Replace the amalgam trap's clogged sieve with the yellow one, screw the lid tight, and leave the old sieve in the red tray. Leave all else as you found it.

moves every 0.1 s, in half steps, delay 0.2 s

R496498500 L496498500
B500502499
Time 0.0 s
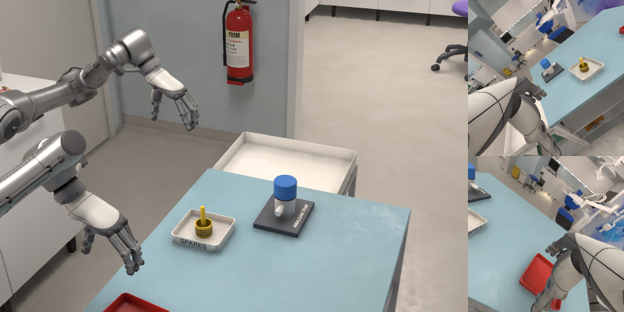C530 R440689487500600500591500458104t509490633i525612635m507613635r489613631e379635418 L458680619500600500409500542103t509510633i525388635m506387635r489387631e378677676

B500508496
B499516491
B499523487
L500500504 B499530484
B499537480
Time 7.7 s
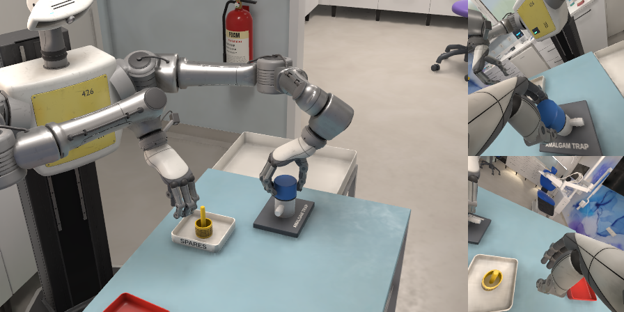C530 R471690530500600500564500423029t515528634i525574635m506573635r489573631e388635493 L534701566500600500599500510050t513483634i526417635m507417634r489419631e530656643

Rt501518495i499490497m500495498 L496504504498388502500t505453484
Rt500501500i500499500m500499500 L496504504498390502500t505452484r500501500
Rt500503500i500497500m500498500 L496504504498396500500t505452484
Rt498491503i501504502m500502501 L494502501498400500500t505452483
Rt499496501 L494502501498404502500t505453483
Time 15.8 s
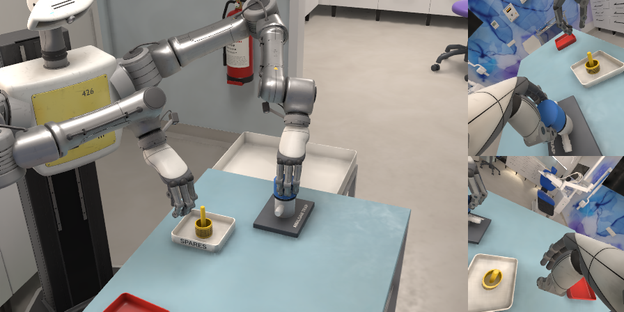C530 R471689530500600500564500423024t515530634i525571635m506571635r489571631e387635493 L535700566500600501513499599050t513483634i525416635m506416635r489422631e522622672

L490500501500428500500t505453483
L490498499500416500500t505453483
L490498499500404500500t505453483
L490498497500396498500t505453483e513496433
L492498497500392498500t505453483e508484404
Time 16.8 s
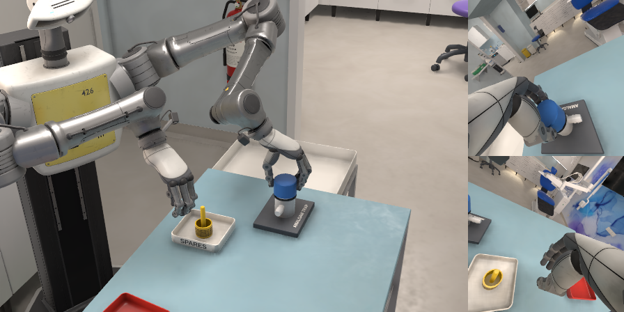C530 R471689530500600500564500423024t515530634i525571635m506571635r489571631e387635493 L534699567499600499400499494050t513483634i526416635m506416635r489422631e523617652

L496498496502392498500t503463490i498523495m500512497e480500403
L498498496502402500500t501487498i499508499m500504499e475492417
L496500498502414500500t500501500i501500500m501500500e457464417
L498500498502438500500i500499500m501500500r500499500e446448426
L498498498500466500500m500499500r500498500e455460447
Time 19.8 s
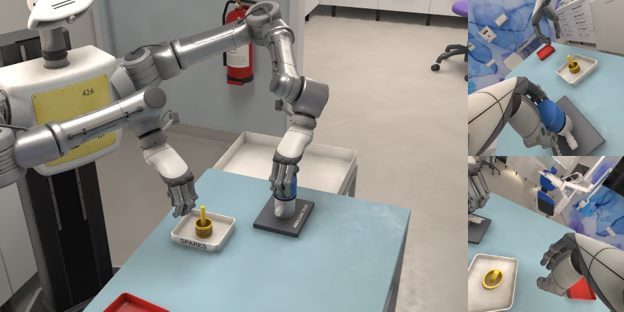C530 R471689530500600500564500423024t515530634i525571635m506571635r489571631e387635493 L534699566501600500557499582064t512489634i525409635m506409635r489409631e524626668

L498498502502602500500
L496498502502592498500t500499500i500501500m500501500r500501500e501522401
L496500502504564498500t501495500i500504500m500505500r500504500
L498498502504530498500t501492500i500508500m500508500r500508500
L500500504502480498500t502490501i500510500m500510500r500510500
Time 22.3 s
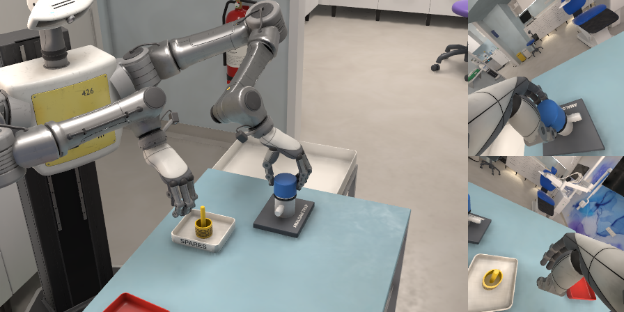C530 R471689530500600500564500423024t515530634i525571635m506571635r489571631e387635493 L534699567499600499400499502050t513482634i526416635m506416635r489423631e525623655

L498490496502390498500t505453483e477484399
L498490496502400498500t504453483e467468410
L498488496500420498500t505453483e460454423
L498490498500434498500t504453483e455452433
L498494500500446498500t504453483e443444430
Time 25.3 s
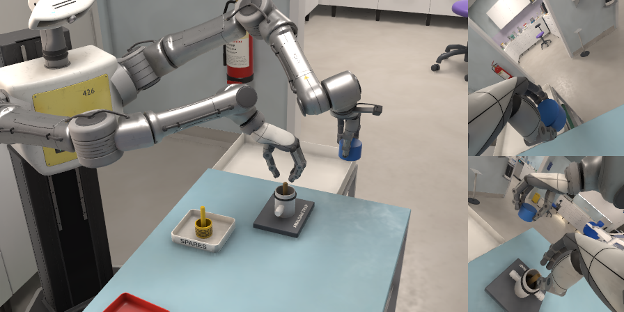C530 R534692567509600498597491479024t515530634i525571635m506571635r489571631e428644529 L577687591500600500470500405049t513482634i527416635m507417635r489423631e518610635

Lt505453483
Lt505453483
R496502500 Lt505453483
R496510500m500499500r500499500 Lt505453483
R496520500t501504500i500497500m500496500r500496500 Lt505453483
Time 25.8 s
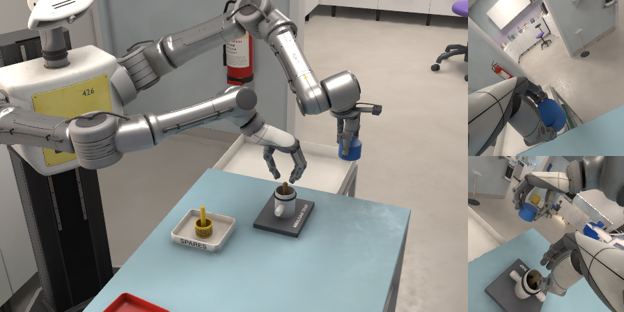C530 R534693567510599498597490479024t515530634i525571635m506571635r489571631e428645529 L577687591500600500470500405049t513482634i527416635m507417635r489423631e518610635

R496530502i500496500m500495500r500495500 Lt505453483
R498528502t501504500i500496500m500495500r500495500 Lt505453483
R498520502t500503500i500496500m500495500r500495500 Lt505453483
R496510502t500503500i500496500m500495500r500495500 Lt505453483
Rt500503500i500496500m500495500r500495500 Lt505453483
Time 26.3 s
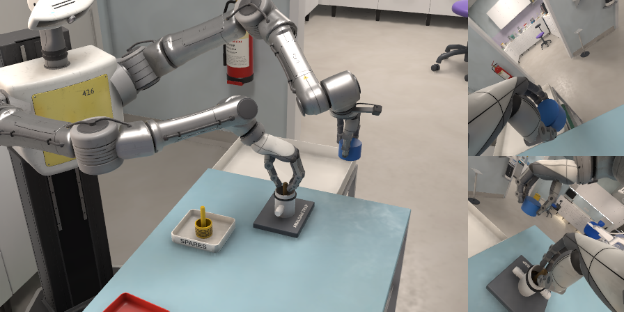C530 R534699566510599498597490479015t516535634i525567635m506565635r489566631e428648529 L577687591500600500470500405049t513482634i527416635m507417635r489423631e518610635

R496498500t500503500i500496500m500495499r500495500 Lt506453483
Rt500503500i500496500m500500499r500495500 Lt506453483
Rt501503500i500495500r500495500 Lt506453483
Rt500499500i500495500 Lt506453483
Lt506453483
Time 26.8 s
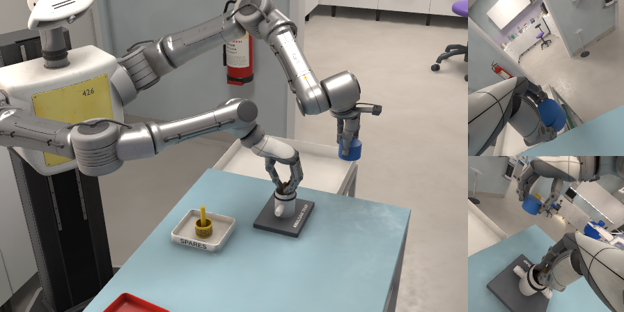C530 R534700566510599498597490479006t517538634i525560635m506561635r489558632e428649529 L577687591500600500470500405049t513482634i527416635m507417635r489423631e518610635

Rt501507498i499497498m500498499 Lt506453483
Rt501514496i498494497m500496499 Lt506453483
Rt501513496i499495497 Lt506453483
Rt501513496i499493498m500496499 Lt506453483
Rt501513496i499493497m500496498 Lt506453483i495532491
Rt501513496m500495498 Lt506453483
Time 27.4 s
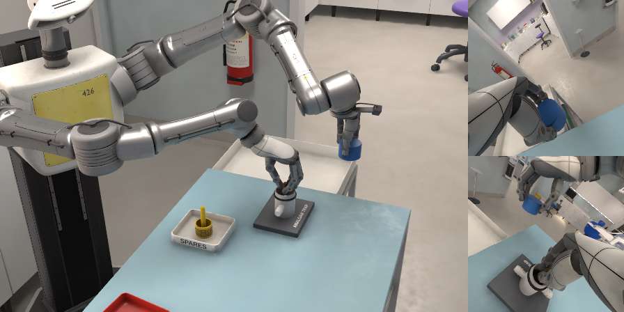C530 R534700567510599498597490479003t517540634i524558635m506561635r489555632e428649529 L577687591500600500470500405049t513482634i527416635m507417635r489423631e518610635

Rt501513496r500499500 Lt506453483
Rt501513496m500494498 Lt506453483i497531491
Rt501514495 Lt506453483
Rt501514495i499493498 Lt506453483
Rt501515495m499494497 Lt506453483
Rt501515495 Lt506453483
Rt501515494 Lt506453483
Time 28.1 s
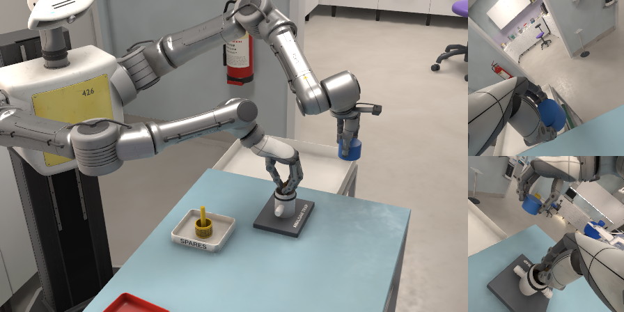C530 R534700567510599498597490479002t517541634i525557635m507561635r489554632e428649529 L577687591500600500470500405049t513482634i525415635m506417635r489423631e518610635

Rt501517494i498493497m500492497 Lt506453483
R496496498t501517494i498493497 Lt506453483
R498492498t501519493i498492497m500491496 Lt506453483
R498490500t501520492 Lt506453483
R496488500t501520492 Lt506453483
R496482500t501520492 Lt506453483
R496474502t501520492i498492496m499490495r500499500 Lt506453483
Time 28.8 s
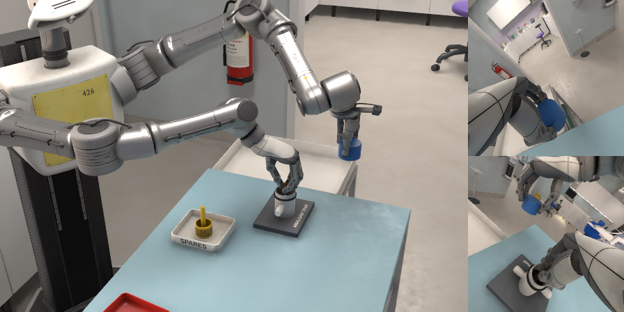C530 R534700566510600498597490479001t517541634i525555635m507561636r489554632e428649529 L577687591500600500470500405049t513482634i525415635m506417635r489423631e518610635

R496468502t501520493 Lt506453483
R496464500t501519492i498494497m500489494e505492507 Lt505453483
R496456500t500518493i499497499m500488494e505496507 Lt505453483
R498458500t500516494i498494498e501490506 Lt505453483
R496466500t501516494m500494498 Lt505453483
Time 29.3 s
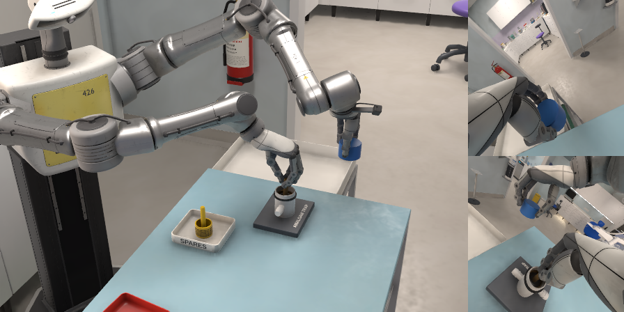C530 R534695567510600498597490479000t518544633i524551633m506562636r489553632e428646529 L577687591500600500470500405049t513482634i525415635m506417635r489423631e518610635

R498480500t501515494r500502500 Lt505453483
R498490502t501516493i498489495 Lt505453483
R496496502t501516493m500498499 Lt505453483
Rt501516493 Lt505453483
Rt501516493i497489496 Lt505453483
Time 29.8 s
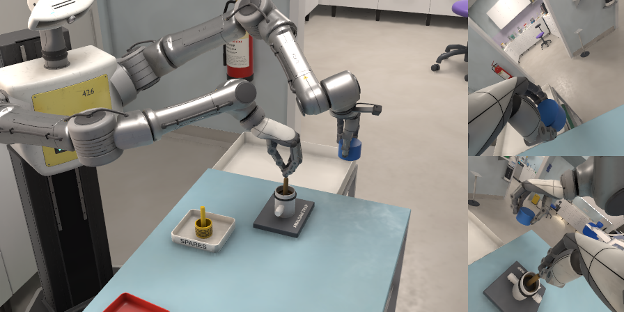C530 R534688566510599498597490479000t518547633i525555635m506554633r489555631e428643530 L577687591500600500470500405049t513482634i525415635m506417635r489423631e518610635

Rt501514494i497491496m500499499r500501500 Lt505453483
R496500500t501503498i499500499m500505501r500506500 Lt505453483
R496502500t498489500i502512501m500512502r500509499 Lt505453483
R496502502t497484501i502516501m500512502r500509499 Lt505453483
R496502502i500512501m500510501r500510500 Lt505453483
R496502500 Lt505453483
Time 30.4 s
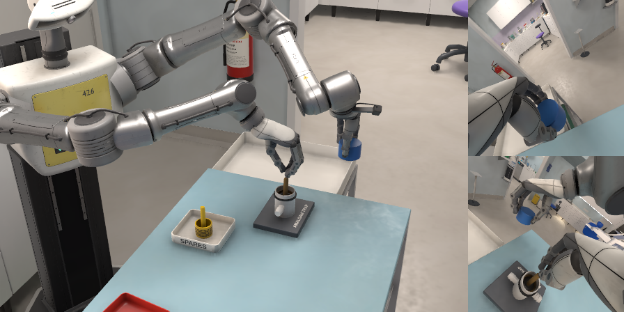C530 R534688566510599498597490479004t517542632i526562635m506562634r489562631e428643529 L577687591500600500470500405049t513482634i525415635m506417635r489423631e518610635

R496502500 Lt505453483
R496504500 Lt505453483
R496512502t501504500i500495499m500497500r500497500 Lt505453483
R496526502i500493499m500496500r500495500 Lt505453483
R496532500m500495500 Lt505453483
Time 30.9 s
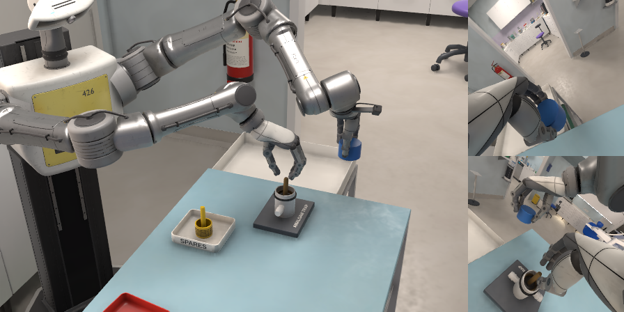C530 R534690566510599498597490479023t515531634i525570636m506569635r489570631e428644529 L577687591500600500470500405049t513482634i525415635m506417635r489423631e518610635

R496530500t500503500i500496500m500495500r500495500 Lt505453483m501514497
R496520502i500496500m500495500r500495500 Lt505453483
R496508502t500502501i500496500m500495500r500495500 Lt505453483
Rt500503501i499500500m500501500r500495500 Lt505453483
Rt501504500m500501500r500495500 Lt505453483
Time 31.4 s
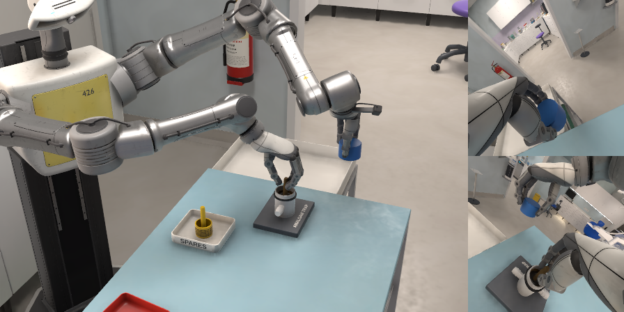C530 R534697566510599498597490479010t516536634i525562635m506562635r489562631e428648529 L577687591500600500470500405049t513482634i526415635m507417635r489423631e518610635

Rt501506500r500495500 Lt505453483
Rt501505500r500497500 Lt505453483
Rt500501500r500501500 Lt505453483
Rt500507497i500495498m500497498 Lt505453483
Rt501514494i499491497m500494498r500501500 Lt505453483
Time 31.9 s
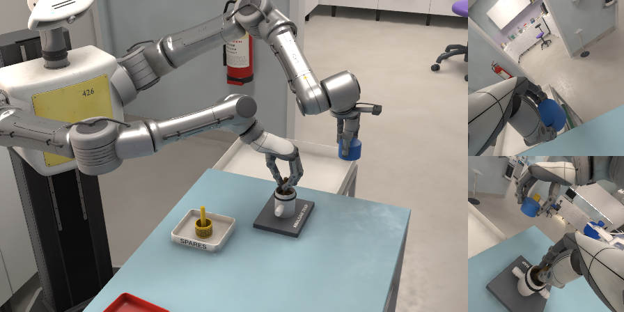C530 R533698566510599498597490479006t517541635i524563636m506563636r489555631e428648529 L577687591500600500470500405049t513482634i526415635m507417636r489423631e518610635

Rt502520492i498488496m500493497 Lt505453483
Rt502519492 Lt505453483
Rt502519492 Lt505453483
Rt501513495i499492497m500495498 Lt505453483
Rt501512496 Lt505453483
Rt501513496 Lt505453483
Rt501513495i499493497 Lt505453483
R498494500t501513495 Lt505453483
Rt501513495 Lt505453483
R496492502t501515495 Lt505453483
R496488502t501517494i498492497 Lt505453483
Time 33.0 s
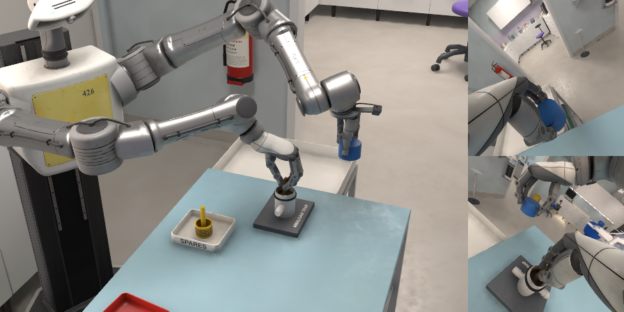C530 R534698566510599498597490479003t517542634i525561635m507561635r489557631e428648529 L577687591500600500470500405049t513482634i526415635m507417636r489423631e518610635

R496484502t501518493i498490497m499494497 Lt505453483
R496480502t501519492i498490496m499493497 Lt505453483
R496474500t501520492i498489496r500499500 Lt504453483
R496472500t501519493 Lt504453483
R496466500t501519493 Lt504453483
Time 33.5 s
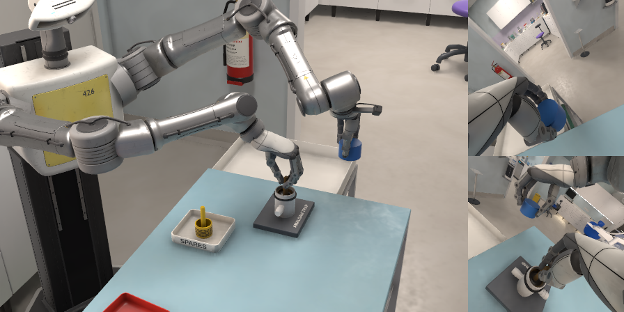C530 R534696567510599498597490479002t517543634i524561635m506561635r489557631e428647529 L577687591500600500470500405049t513482634i526415635m507417636r489423631e518610635

R496466500t501519492i499489496m500492496 Lt504453483
R496468502t501519493 Lt504453483
R496476502t501519493r500499500 Lt504453483m501515496
R496484502t501519492m500491495 Lt504453483
Rt501518492m500490495 Lt504453483
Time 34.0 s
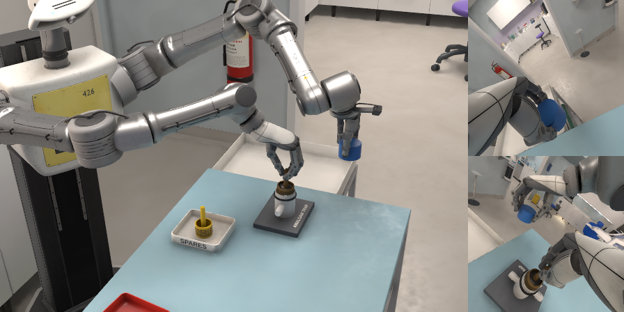C530 R534690566510600498597490479001t517544634i525560635m506562636r489556631e428644529 L577687591500600500470500405049t513482634i526415635m507417636r489423631e518610635

Rt500518493m500489495 Lt504453483
Rt500517493 Lt504453483
R496488502t500515494i498492497m501491496 Lt504453483
R496474502t499513495i498493497 Lt505453483
R488456495t499512496i498494498 Lt505453483
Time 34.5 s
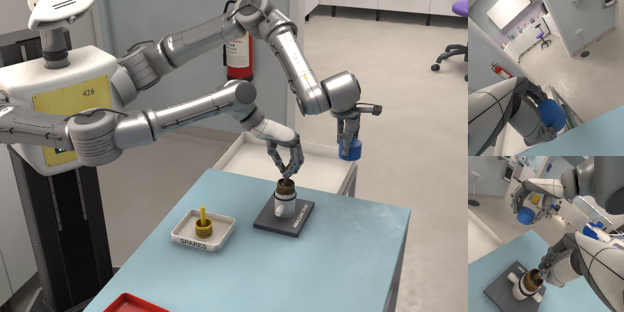C530 R534688566510599498597490479000t518545634i525558635m505563636r489555631e428643529 L577687591500600500470500405049t513482634i526415635m507417635r489423631e518610635

R476442479500504500500t499511496m500491496 Lt505453483
R460452461500508500500t499511496i498495498 Lt505453483
R444480438500512500500t499510496m500492496e460498443 Lt505453483
R432504422500514500500t499510496i499495498 Lt505453483m500515496
R426512420500514500500t499510496 Lt505453483
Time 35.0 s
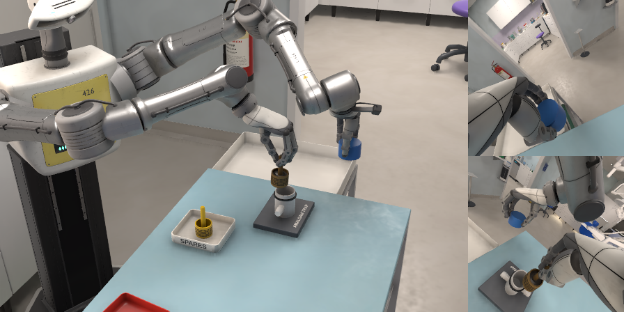C530 R528677560510599497596489475000t518545634i525559635m506563636r489555631e424637525 L577687591500600500470500405049t513482634i526415635m507417635r489423631e518610635

R426514422500514502500t499510496 Lt505453483
R426514424500514502500t499510497i499496499 Lt505453483
R426514422500514502500t498510497 Lt505453483
R426512420500514502500t498510497 Lt505453483
R426514420502514502500t498510496m500492496 Lt505453483
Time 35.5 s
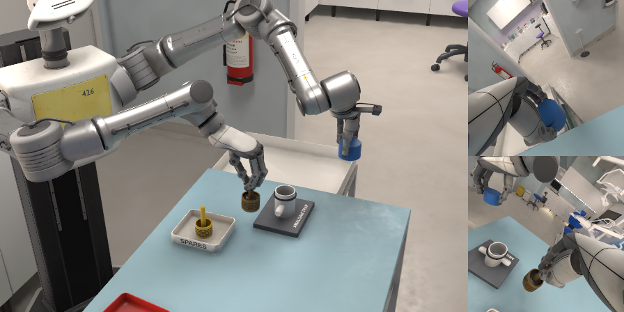C530 R509681538511599496592488462000t518544634i525558635m506563636r489555631e407637506 L577687591500600500470500405049t513482634i526415635m507417635r489423631e518610635

R426514420502514502500t498510496 Lt505453483
R426514420500514502500t498510496e430520458 Lt505453483
R426512422500514502500t498509496e428518462 Lt505453483
R428512422500514502500t498509496 Lt505453483
R428510422500514502500t498510497 Lt505453483
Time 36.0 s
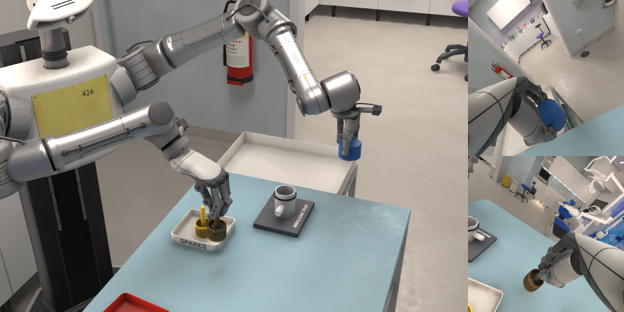C530 R489685516510599495586489450000t518544634i525558635m506562636r489555631e387640492 L577687591500600500470500405049t513482634i526415635m507417635r489423631e518610635

R428510422500514500500t498510497 Lt505453483
R428512422500514500500t498510497 Lt505453483
R428512422500514502500t498510496 Lt505453483
R428510422500516502500t498510496 Lt505453483i496531492
R428510424500516500500t498510496 Lt505453483
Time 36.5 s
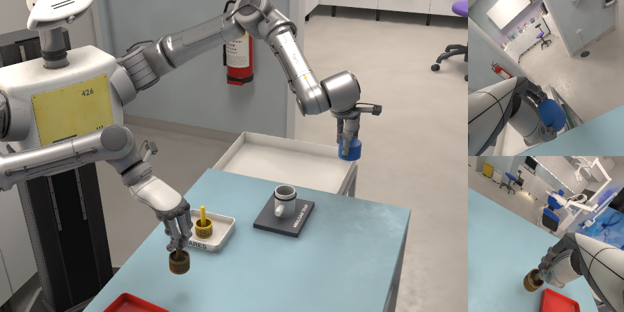C530 R470688494509599494579489439000t517544634i525558635m506562636r489555631e365641484 L577687591500600500470500405049t513482634i526415635m507417635r489423631e518610635

R428510424500514500500t498510497 Lt505453483
R430514424500512500500t498509497 Lt505453483
R435520431500512500500t498510497 Lt505453483
R449524446500510502500t498510496 Lt505453483
R471524469498506502500t498510496 Lt505453483
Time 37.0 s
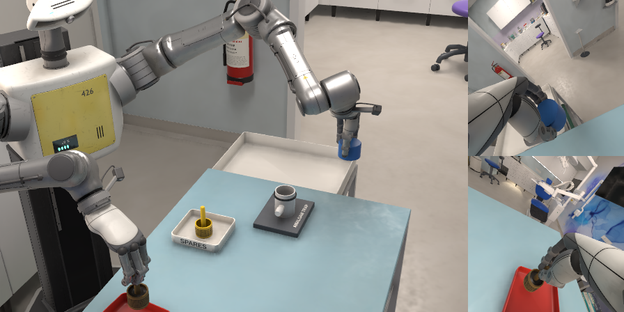C530 R451692473508599493570489429000t517544634i525558635m506562636r489555631e344643482 L577687591500600500470500405049t513482634i525415635m507417635r489423631e518610635

R487520487498504500500t498510496 Lt505453483
Rt498509497 Lt505453483
R498500502500500500500t497509497 Lt505453483
Rt497509497 Lt504453483
Rt497510497 Lt504453483
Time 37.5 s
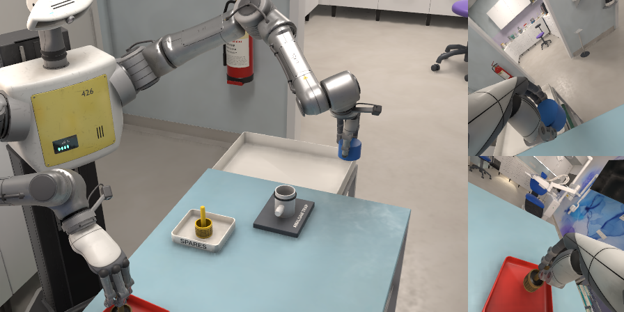C530 R446697466507599492567489426000t517544634i525558635m506562636r489555631e337645482 L577687591500600500470500405049t513482634i525415635m507417635r489423631e518610635

R498504502t497508498i499497499 Lt504453483
R500514504t497507498i499498499m500493497 Lt504453483
R500524504t498506497m501494497 Lt504453483
R500532502t498506498i499499500m501494498 Lt504453483
R498532502t498505498 Lt504453483
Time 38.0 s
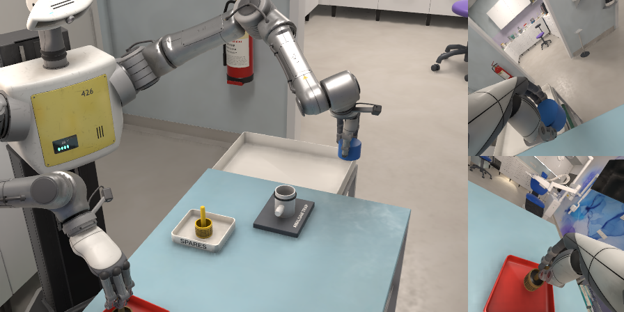C530 R446700466507599492567490426000t517544634i525558635m506562636r489555631e337646482 L577687591500600500470500405049t513482634i525415635m507417635r489423631e518610635

R498524502t498505499m500494498 Lt504453483
R498518502t499503499i499499499m500497498 Lt504453483
R498510502t500501500i500500499m500500499 Lt504453483
R498506502t500500499i500501500m500501500r500501500 Lt504453483
Rt500499499i500501500m500501500 Lt504453483
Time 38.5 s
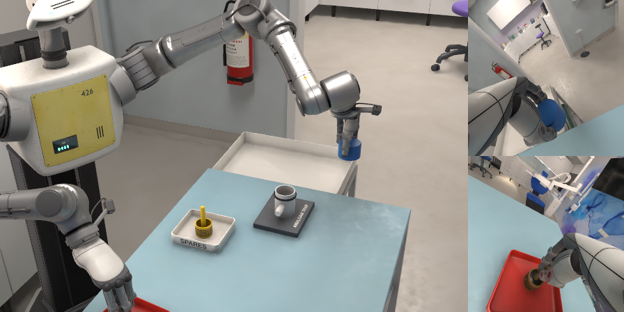C530 R446706466507599492567489426001t517543634i525558635m506562636r489555631e338650481 L577687591500600500470500405049t513482634i525415635m507417635r489423631e518610635

R500500500t500499500i500501500r500502500 Lt504453483
R498486500t500499500i500501500m500501500r500502500 Lt504453483
R499464506t499496500i500505500m500504500r500505500 Lt504453483
R502438514500498500500t498490500i500510500m500508499r500510500 Lt504453483
R512436534500494500500i500510500r500513500 Lt504453483
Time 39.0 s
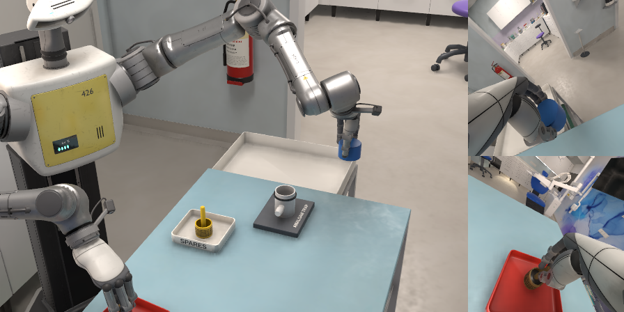C530 R446705466507599492567490426006t517541634i525561635m506565636r489557631e338649481 L577687590500600500470500405049t513482634i525415635m507417635r489423631e518610635

R525460563500488500500i500506500m500503499 Lt504453483
R535484584500486500500m500499500 Lt504453483
R540494593500484500500 Lt504453483
R540496595500484500500 Lt504453483
R538496595500484500500 Lt504453483
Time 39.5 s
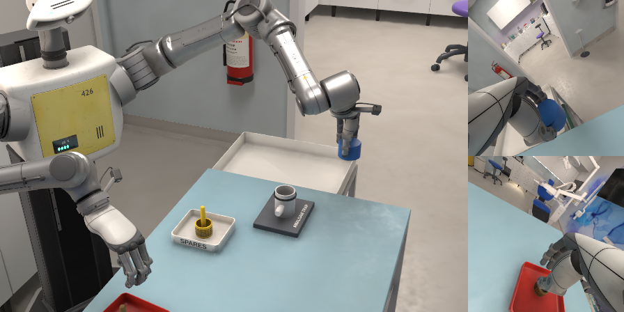C530 R452695481508599493573489433024t515531634i525571635m506571635r489571631e343644482 L577687591500600500470500405049t513482634i525415635m507417635r489423631e518610635

R536496592500484500500 Lt504453483
R538498593502484500500 Lt504453483
R538498593502484500500 Lt504453483
R538498593500484500500 Lt504453483
R536496592500482500500 Lt504453483
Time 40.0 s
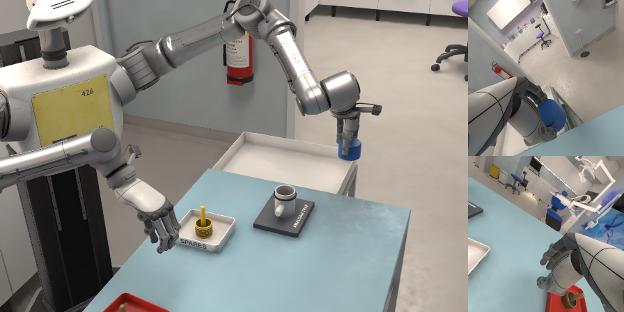C530 R464694507509599494583490445024t515531634i525571635m506571635r489571631e359644483 L577687591500600500470500405049t513482634i525415635m507417635r489423631e518610635

R536496592500484500500 Lt504453483
R538496593500484498500 Lt504453483i497531492
R538496593500484498500 Lt503453483
R535500588502484500500 Lt503453483
R531508582502486500500 Lt503453483
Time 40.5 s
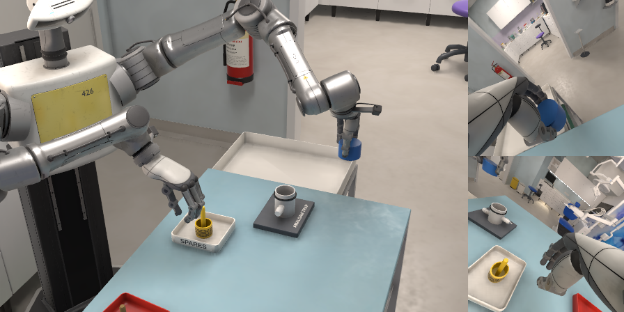C530 R475694533510599495590489458024t515531634i525571635m506571635r489571631e378643488 L577687591500600500470500405049t513482634i525415635m507417635r489423631e518610635

R523514563500488498500 Lt503453483
R512518536 Lt503453483
R502516514 Lt503453483
R497508506502498500500 Lt503453483
R498500502 Lt503453483
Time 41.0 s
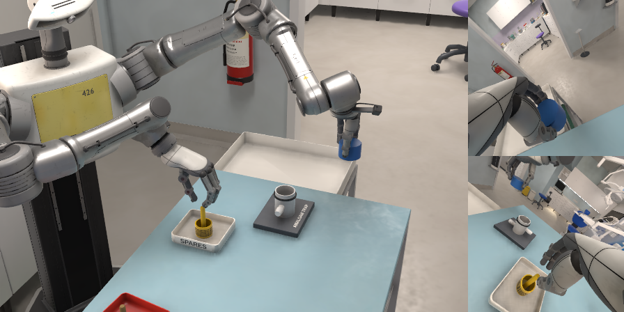C530 R482697549510599496594489467024t515531634i525571635m506571635r489571631e393645495 L577687591500600500470500405049t513482634i525415635m507417635r489423631e518610635

Lt503453483
Lt503453483
R496504500t500503500i499498500m500497500r500497500 Lt503453483
R496518498t501505500i499497500m500495500r500495500 Lt503453483
R496528498m500495500r500495500 Lt503453483
R496530500t501504500i500497500m500495500r500495500 Lt503453483
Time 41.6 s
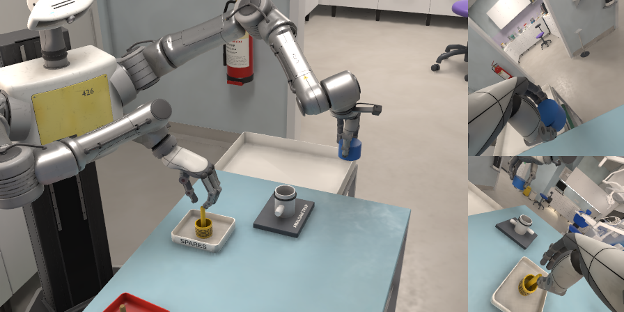C530 R482699550510599497594490468023t515531634i525571635m506570635r489570631e394646495 L577687591500600500470500405049t513482634i525415635m507417635r489423631e518610635

R496524502t501503500i500497500m500495500r500495500 Lt503453483
Rt501503500i500497500m500495500r500495500 Lt503453483
Rt501503501i500497501m500495500r500495500 Lt503453483
R498498500t501503501i500497501m500495500r500495500 Lt503453483
Rt500499500i500495500m500500499r500495500 Lt503453483
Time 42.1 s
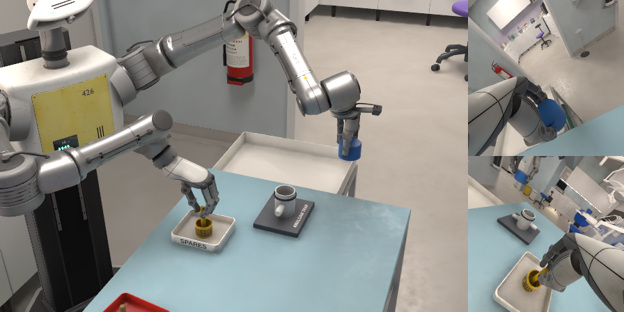C530 R482705549510599497594490468010t516538634i525566635m506562636r489562631e394650495 L577687591500600500470500405049t513482634i525415635m507417635r489423631e518610635

Ri500493499 Lt503453483
Ri500494499 Lt503453483
Ri500495500 Lt503453483
R496492502t501507499i500500499m500499500 Lt503453483
R496480502t501509498i500500499 Lt503453483
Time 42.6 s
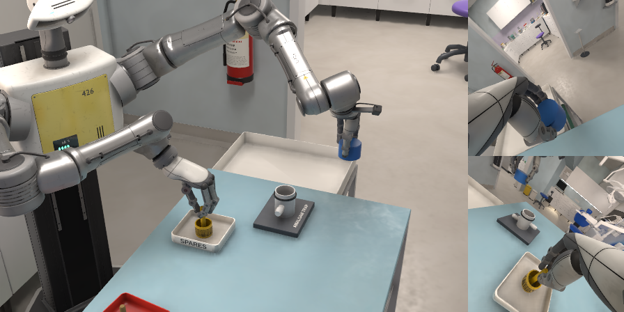C530 R482705549510599497594490468007t516537635i525559635m506561635r489556631e394650495 L577687591500600500470500405049t513482634i525415635m507417635r489423631e518610635

R500460500t501508498 Lt503453483
R506436503t500506498i499497499m500497499 Lt503453483
R523426511t500506498i499496499m500496498 Lt503453483
R550434519500496500500t500506498 Lt503453483
R574450526500494500500t500507498m500496498r500499500 Lt503453483
